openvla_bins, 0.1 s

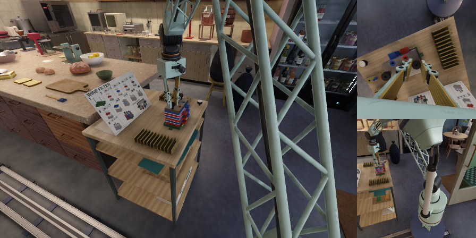R -34 -95 863, 0 80 60, -80 36 -48, 31. Base. Head -16 37. Camera 1465, 0 -80 -60

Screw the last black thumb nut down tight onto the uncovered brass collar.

128 128 128 128 153 147 36 128 128 128 128 128
